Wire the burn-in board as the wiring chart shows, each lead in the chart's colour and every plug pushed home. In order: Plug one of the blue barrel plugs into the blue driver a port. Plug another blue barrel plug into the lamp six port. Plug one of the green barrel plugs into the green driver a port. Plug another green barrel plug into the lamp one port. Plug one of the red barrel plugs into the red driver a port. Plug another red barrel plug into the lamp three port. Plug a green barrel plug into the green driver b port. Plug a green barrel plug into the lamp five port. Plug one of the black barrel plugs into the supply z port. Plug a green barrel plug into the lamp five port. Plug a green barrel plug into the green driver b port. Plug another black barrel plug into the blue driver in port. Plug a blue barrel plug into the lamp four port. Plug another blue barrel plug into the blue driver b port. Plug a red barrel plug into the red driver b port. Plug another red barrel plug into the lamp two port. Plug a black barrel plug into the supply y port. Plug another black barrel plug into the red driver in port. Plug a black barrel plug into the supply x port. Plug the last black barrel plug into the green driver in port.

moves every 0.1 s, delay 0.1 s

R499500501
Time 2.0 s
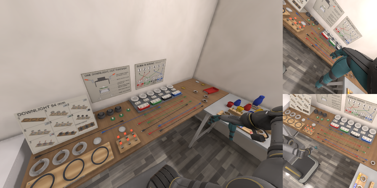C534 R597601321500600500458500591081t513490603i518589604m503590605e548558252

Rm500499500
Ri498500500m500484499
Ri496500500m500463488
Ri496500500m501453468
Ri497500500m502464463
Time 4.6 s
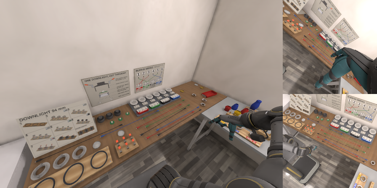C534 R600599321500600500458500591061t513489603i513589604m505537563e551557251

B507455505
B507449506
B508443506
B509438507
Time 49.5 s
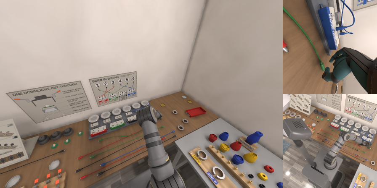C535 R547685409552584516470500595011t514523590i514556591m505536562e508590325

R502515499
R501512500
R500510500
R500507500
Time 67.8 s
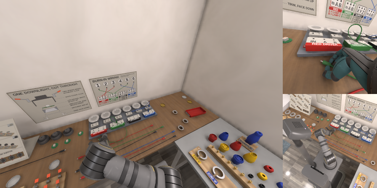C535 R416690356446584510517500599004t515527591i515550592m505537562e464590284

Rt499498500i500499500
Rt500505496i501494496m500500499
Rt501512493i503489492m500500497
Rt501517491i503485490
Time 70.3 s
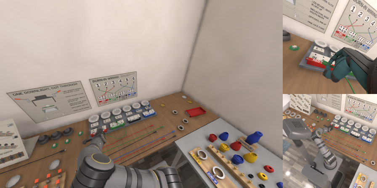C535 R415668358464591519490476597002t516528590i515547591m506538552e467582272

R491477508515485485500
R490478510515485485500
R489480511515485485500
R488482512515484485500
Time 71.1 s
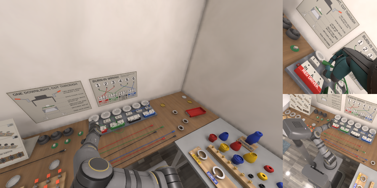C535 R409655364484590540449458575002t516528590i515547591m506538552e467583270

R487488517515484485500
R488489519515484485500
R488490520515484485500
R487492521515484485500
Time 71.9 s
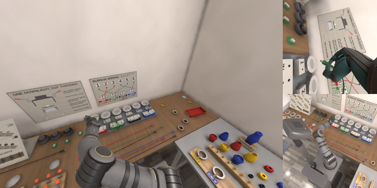C535 R401649376494577564416462538002t516528590i515547591m506538552e465586280

R491502523515484485500t500508497i502492495
R492505522515484485500t500507498i501493496
R493509520515484485500t500508497i501492495
R495513518515484485500t500507497
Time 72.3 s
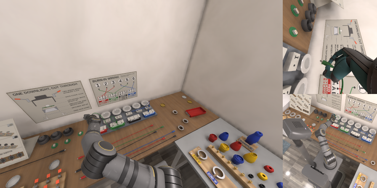C535 R397649384494566575406472517002t516528590i516547591m506538552e464590286

R496518515514485486500i502493496
R497527512512487488500
R499535510509490490500
R499540507506493494500
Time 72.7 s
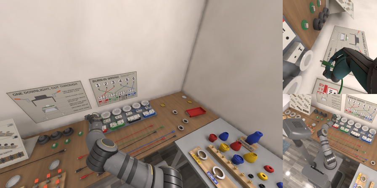C535 R396654389491555583401486498002t516528590i517547591m506538552e463597291

R500540505
R501535502
R501528501
R501517500
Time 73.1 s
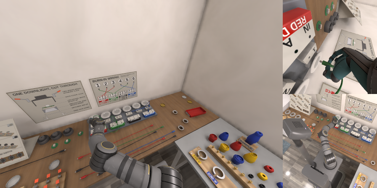C535 R395666391489552585401492492002t515528590i517547591m506538552e461607294

hold
hold
hold
Rt502507497i500492495
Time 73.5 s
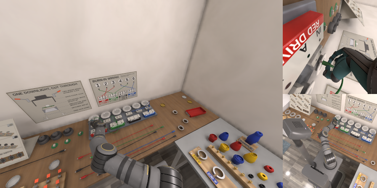C535 R395670391489552585401492492002t515528590i517547591m506538552e461610294

hold
hold
R501502501502500501500
R501504501503501502500
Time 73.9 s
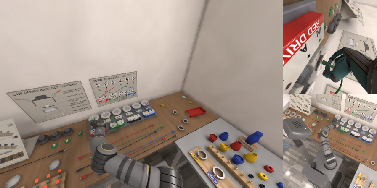C535 R395670391489552585401492492002t516528590i517547591m506538552e461610294

R501507501503501503500
R501507501
R501506501501500501500
R501506501
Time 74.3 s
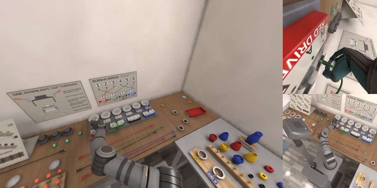C535 R395672391488549586401490492002t517528590i517547591m506538552e460614293

R502504501
R502504501
Rt501509496i501491494
Rt502508497i501492495
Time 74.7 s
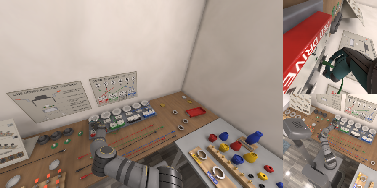C535 R395674391488549587401490492002t516528590i517547591m506538552e460615293

Rt502509497i501491495
Rt502511495i501489493
Rt502513494i501487491
Rt502514493i501486490
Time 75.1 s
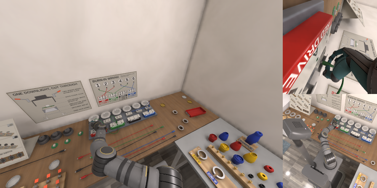C535 R395674391488549587401489492002t516528590i518547591m506538552e460615293

Rt503516492i502485490
Rt503517491i503486490
R501501500499500500500t504519489i504484487
R501502500496500499500t504520488i504483486
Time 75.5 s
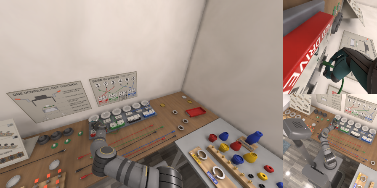C535 R395674391488549587401490492001t515528590i516546591m506538552e460615293

R502503500494499498500
R501504500494499498500i504483487
R501506500
R501507500
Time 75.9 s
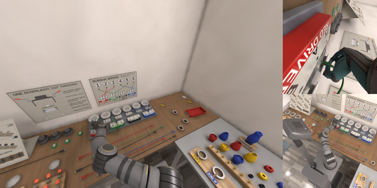C535 R395674391488552584401491492001t516529590i516546591m506538552e461613295

R502508500499500500500
R502510500
R502511500
R501512500
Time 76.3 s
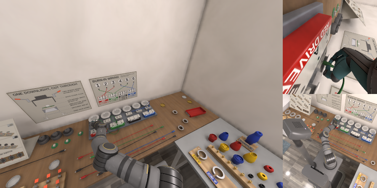C535 R395675391488554584401490492001t515529590i516546591m506538552e461613296

R501513500
hold
R502508500
R501506500t503519488i504482486
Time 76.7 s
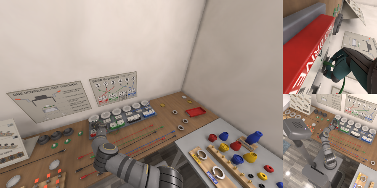C535 R395676391488554584401490492001t515529589i516547591m506538552e461614296

R501504500
R501503500
hold
hold
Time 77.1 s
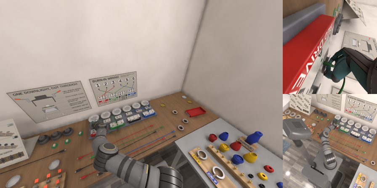C535 R395676391488554583401491492001t514529589i516547591m506538552e461614296

hold
R501502500t502513493i503487492
R501501500t501503499i501496499
R501500500t500499500i500501500
R501498500t500499500
R502491494t500498500i499502500
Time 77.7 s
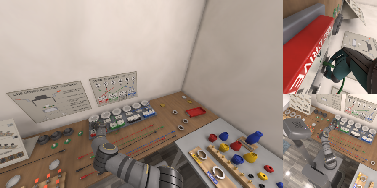C535 R395676391488554583401491492003t514528590i516548592m506538552e461613296

R502483486499501500500t501498500i500502500
R502475477496503502500t500494500i499507499m500499502e496472476
R502473473491505505500t500496500m500499505e500464477
R502474472486508507500i499505500e503461482
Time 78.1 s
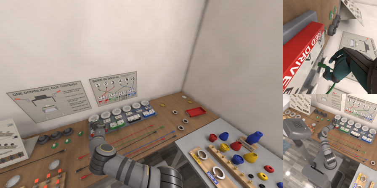C535 R396671386489556582401490494008t514524590i515553591m506537553e461609292

R502477473482510509500m500500505
R501479473480511509500t500500501m500500505
R500481472479512510500m500500505
R499483471479512510500
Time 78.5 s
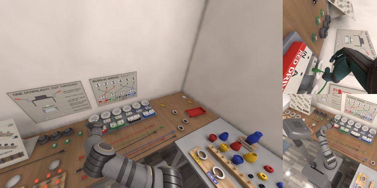C535 R396665377491569572402480506011t514523590i514556591m506537560e462597288

R499485470479512510500
R499487469479512510500
R499488468479512510500
R499490468479512510500
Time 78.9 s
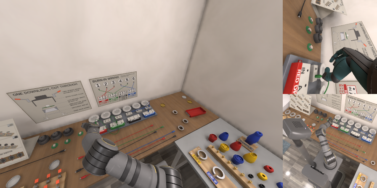C535 R396661367491582556407473524011t514523591i514556591m506537562e466586286

R499492468479512510500
R499495468479512510500
R499497467479512511500
R499499467479512511500
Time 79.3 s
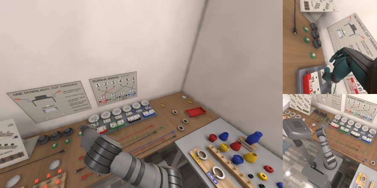C535 R395659357488592538414471542011t514523591i514556591m506537562e470579285

R499502467479512510500
R499505467479512510500
R499507468479512510500
R499510469479512510500
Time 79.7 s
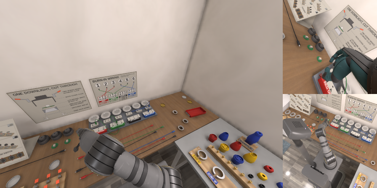C535 R394660346480596519424473559011t514523591i514556591m506537562e473575283

R499512470479512510500
R500516471479512510500
R500518473479512511500
R500521475479512511500
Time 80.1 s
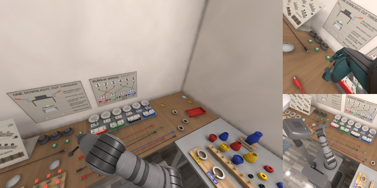C535 R393664336471596501436480574011t514523591i514556591m506537562e474574283

R500524478479512511500
R500527481479512510500
R501529484480511510500
R501530488483509508500
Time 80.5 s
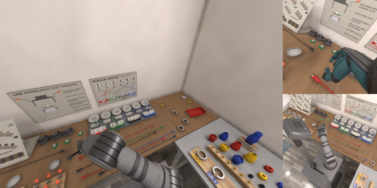C535 R392671328459590484448491585011t514523591i514556591m506537562e474575286

R501531491488507506500
R501528494493504504500
R501524496496502502500
R501516499
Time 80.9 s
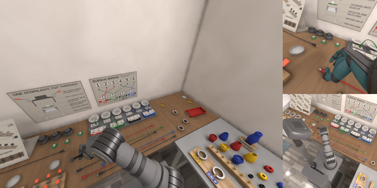C535 R392681324452585476454499589011t514523591i514556591m506537562e472580292

hold
hold
hold
hold
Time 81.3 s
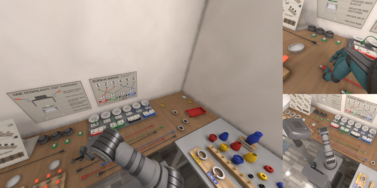C535 R392684324452584476455500589011t514523591i514556591m506537562e471583293

R501506500
R502513500
R502516499
R502515500
R501511500500500501500
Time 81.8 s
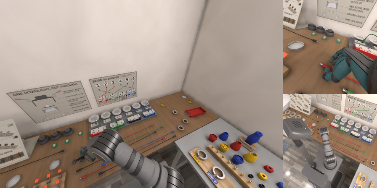C535 R392687324452584476455500589011t514523591i514556591m506537562e470585294

R501509501
hold
hold
hold
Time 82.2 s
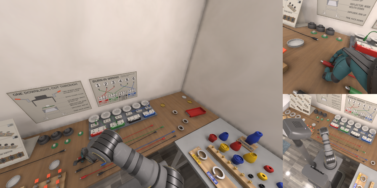C535 R392690324451584476455500589011t514523591i514556591m506537562e469587295

hold
Rt500505500i501495500
hold
hold
Ri500495500
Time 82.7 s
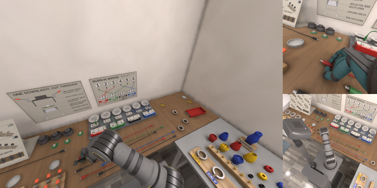C535 R392690324451584475455500589006t515526590i515552591m506537562e469587295

hold
Rt499501500i500495500
Rt499498500i500499500
Rt500505497i501494497m500500499
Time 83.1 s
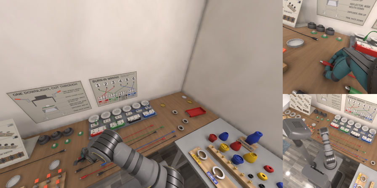C535 R392690324451584476455500589003t515527591i515548592m506537562e469587295

Rt501512494i503489493m500500497
R501501500t501516491i503486490
R501498500m500500497
R501494500t502517491i504485490m500500497
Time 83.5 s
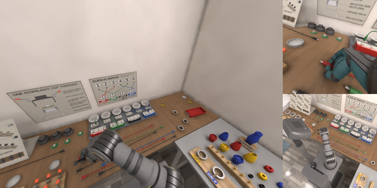C535 R392690324451584476455500589001t515528589i516547591m506537560e469587295

R501488501
R501481501t502513494i503488493m500500497
R501475501t501508496i501492496
R500470501t501507497i501493497m500500498
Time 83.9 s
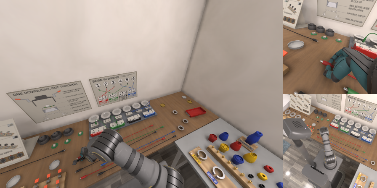C535 R393687324451584476455500589000t515529590i516547591m506537556e470585294

R500473500m500500498
Rm500500498
R501491500
hold
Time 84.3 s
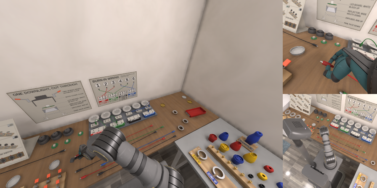C535 R392679324451584476455500589001t515529590i515547591m506537554e472580293

hold
hold
hold
R501490502506496497500
R501480503512493494500
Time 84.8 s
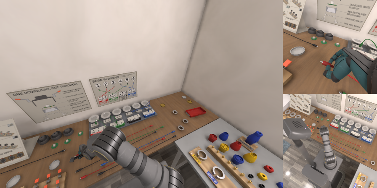C535 R392679324451584476455500589001t515529590i515547591m506537553e473579293

R502470504517490491500
R503467506520489490500
R505467510520489490500
R506468513521488490500
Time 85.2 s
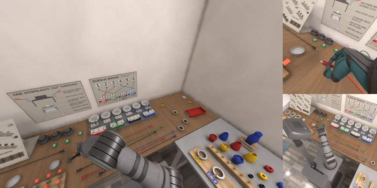C535 R393671326461591487445489583001t515529590i515547591m506537553e474575286

R507470516521488489500
R508472518521488489500
R509474521521489489500m500501499
R509476523521489490500
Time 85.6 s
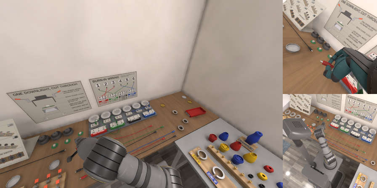C535 R396662331473596503433479571001t515529590i515547591m506537553e476572279

R510478525521489490500t502509496i502491495
R510480526521488490500t502508496i502492495
R510482527521488489500t501507497i501493496
R509484529521488489500
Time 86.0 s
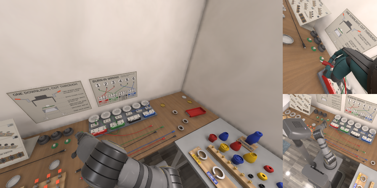C535 R399655339482596522422472557001t516529590i517547591m506538552e477570276

R509486530521489489500
R509488530521489490500t501507497
R509489531521489490500t501509496i502491495
R508490531521488490500t501511495i502490494e493508499
